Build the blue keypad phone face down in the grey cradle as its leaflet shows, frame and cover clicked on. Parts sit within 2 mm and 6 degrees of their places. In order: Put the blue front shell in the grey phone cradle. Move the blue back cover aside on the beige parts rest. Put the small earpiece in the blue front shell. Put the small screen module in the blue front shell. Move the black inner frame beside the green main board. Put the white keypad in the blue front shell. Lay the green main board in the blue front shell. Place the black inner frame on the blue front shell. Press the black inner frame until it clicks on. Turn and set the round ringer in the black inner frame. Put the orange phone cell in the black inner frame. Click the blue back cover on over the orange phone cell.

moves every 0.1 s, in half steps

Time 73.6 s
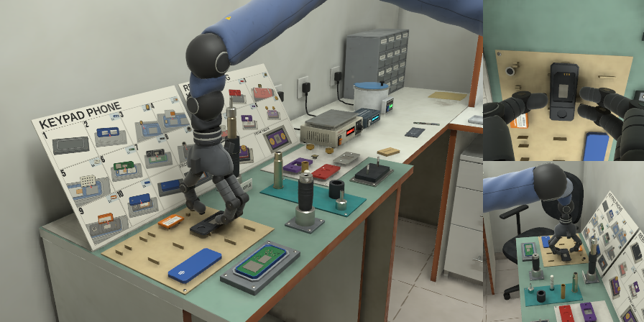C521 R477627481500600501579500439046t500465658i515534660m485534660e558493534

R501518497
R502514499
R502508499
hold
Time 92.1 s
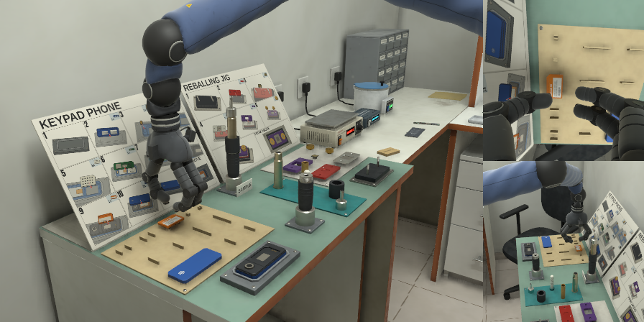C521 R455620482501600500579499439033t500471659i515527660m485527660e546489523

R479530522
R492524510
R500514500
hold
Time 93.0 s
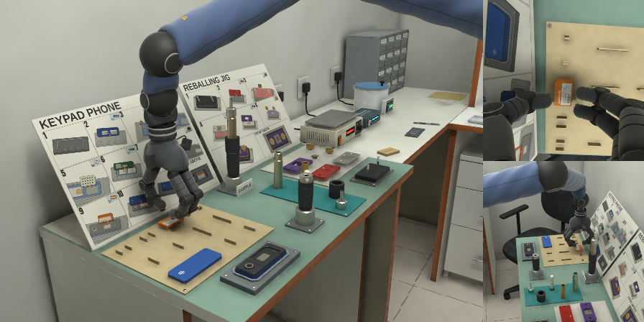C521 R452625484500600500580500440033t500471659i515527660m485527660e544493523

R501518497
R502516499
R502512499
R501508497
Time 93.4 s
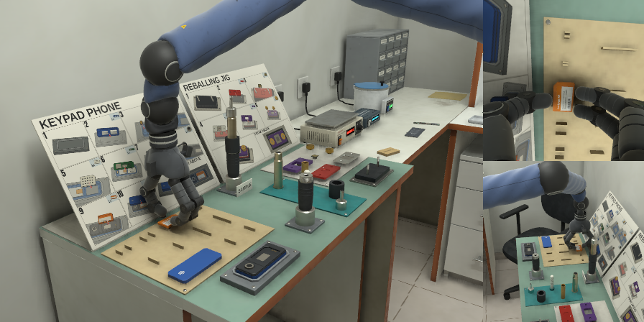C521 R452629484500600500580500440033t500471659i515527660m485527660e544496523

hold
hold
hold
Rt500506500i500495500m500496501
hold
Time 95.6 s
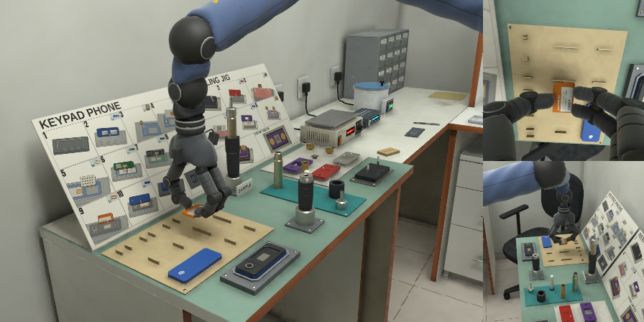C521 R471617470499600501580501440026t500474659i515523660m485523660e552487527

R579488433e512490504
R579494433e510496505
R582500434e505502504
R581506437e501502502
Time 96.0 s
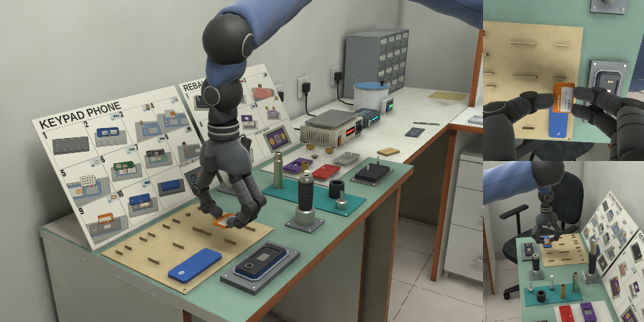C521 R488617456499600501580501440026t500474659i515523660m485523660e555485528

R578510436
R570518441
R561524451
R544530464
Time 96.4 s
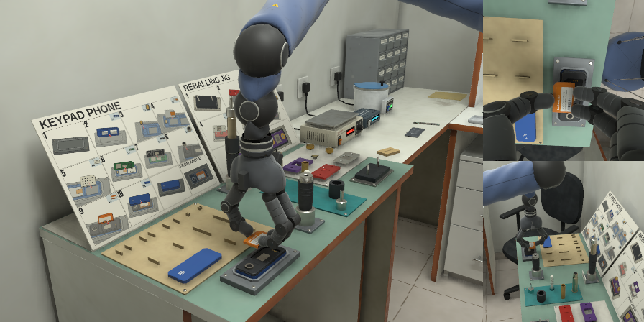C521 R503622444500600501580501440026t500474659i515523660m485523660e553487527

R526530477
R513524490
R505512497
hold
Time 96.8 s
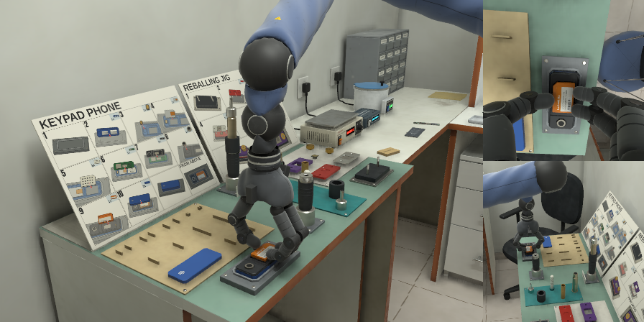C521 R505627443500600500580500440026t500474659i515523660m485523660e550491527

hold
R501498497
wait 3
R502500499503502501500
R502502499
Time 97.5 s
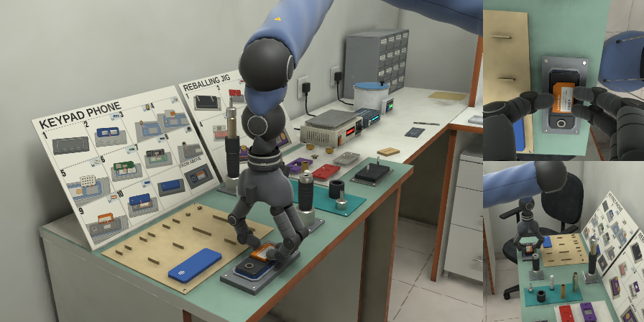C521 R505627443500600501580500439026t500474659i515523660m485523660e550491527

R501502497500500500500
R501502497e501502502
hold
hold
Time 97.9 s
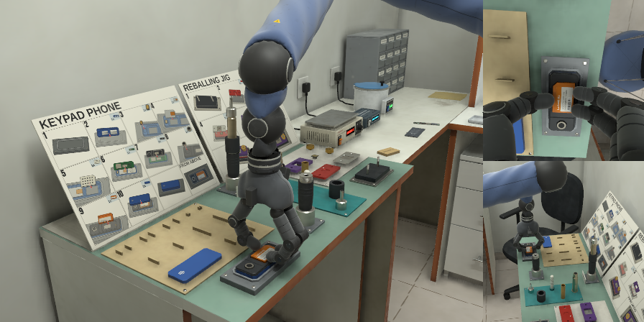C521 R505628443500600501579500439026t500474659i515523660m485523660e549491526

hold
Rt500502500i500499500m500499500
Rt500500499i500499500m500499500
Rt500498500i500502500m500502500
Rt500497500i500503500m500503500
hold
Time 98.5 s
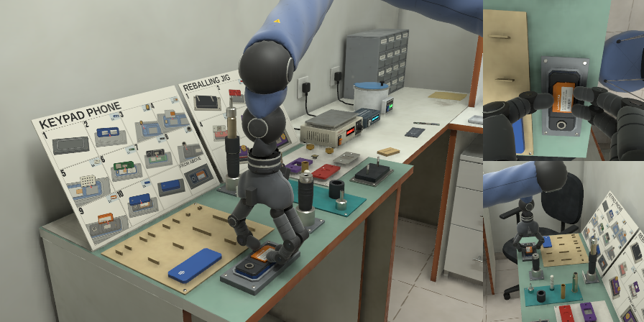C521 R505628443500600501580500439029t500473659i515524660m485524660e549491526

hold
hold
hold
R501488497t500493500i500508500m500508500
R498476497
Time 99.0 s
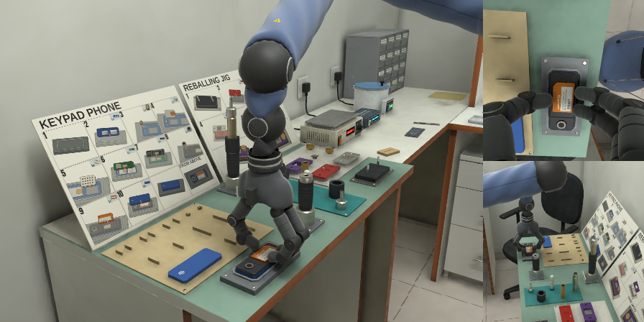C521 R505627443500600500580500439034t500471659i515527660m485527660e550490526

R489464497
R475458497
R450460495
R428466493e481482472
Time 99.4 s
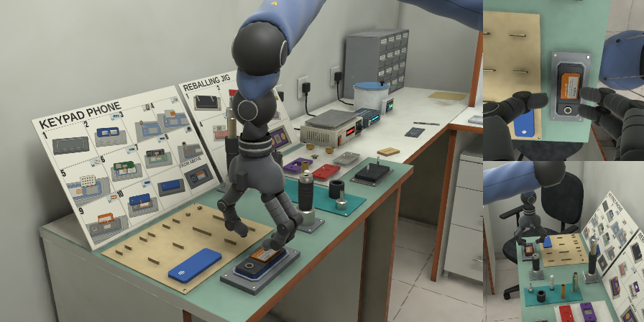C521 R499619442500600500580500439046t500465659i515534660m485534660e550486525

R417478490e469488465
R412490490e463502466
R416506493e461512467
R426518494501498502500
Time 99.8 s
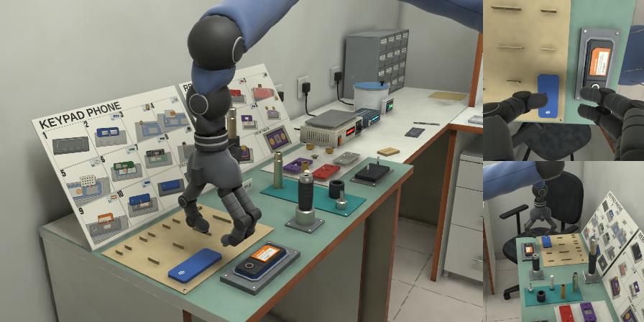C521 R480617441501600500580500439046t500465659i515534660m485534660e542485516

R443526495
R462530495
R484528496
R496518498
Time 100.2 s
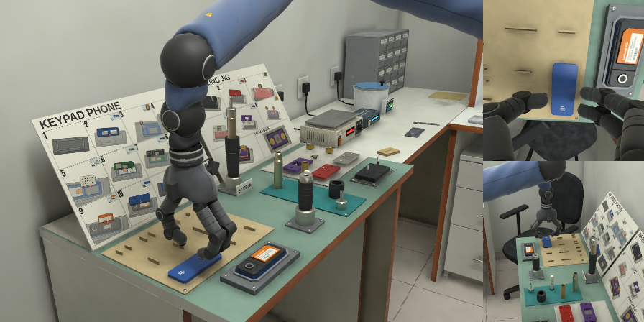C521 R471623441501600501580500440046t500465659i515534660m485534660e536490512

R501508497
hold
hold
hold
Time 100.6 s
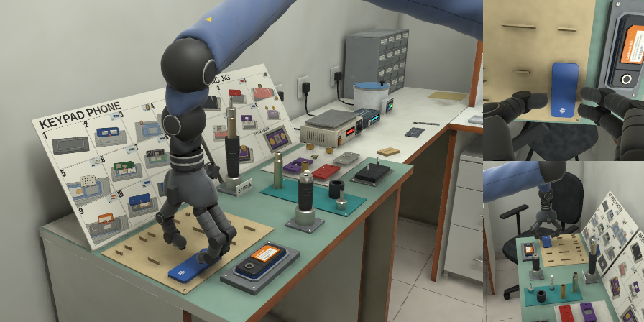C521 R471625440500600501580500440046t500465659i515534660m485534660e536491512

R502508499
R503518498
R502524496
R501522497
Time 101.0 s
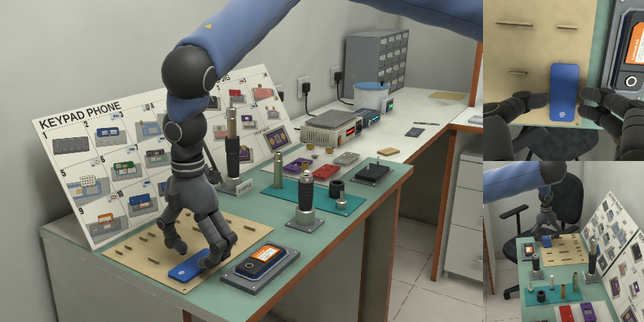C521 R471629440500600501580500440046t500465659i515534660m485534660e535493512

R501516497
R501508497
R501502497
hold
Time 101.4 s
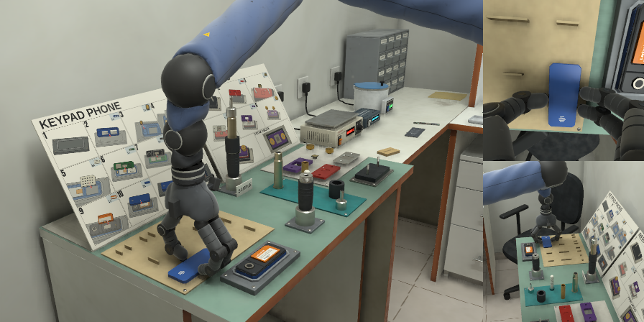C521 R471631440500600501580500440046t500465659i515534660m485534660e534495512

hold
R502498499t500503500i500495500m500496500
Rt500504500m500495500
Ri500495500m500495500
Rt500506500i500495500m500495500
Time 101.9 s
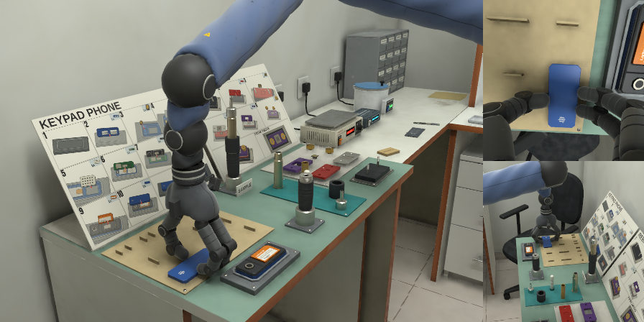C521 R471631440500600501580500440040t500467659i515530661m485530660e534495513

Rt500504499i500497499m500498499
Rt500510496i500492497m500493497
Rt500516492i500487494m500488495
Rt500518491i500486493m500486494
Rt500519491i500484493m500485494
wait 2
R501492497
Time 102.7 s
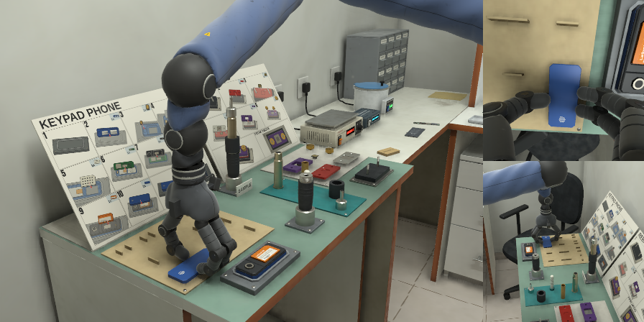C521 R471631440500600501580501440039t500468660i515530661m485530660e534495513

R501484497
R508470498e509480504
R522460498e517472508
R546456498e528474518
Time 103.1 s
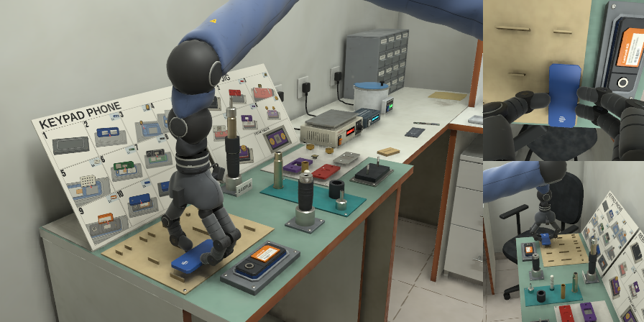C521 R474625440500600501580501440039t500468660i515530661m485530660e536491513

R566462497e536478528
R583472498e539484533
R590482497e538490535
R587496496e533498531
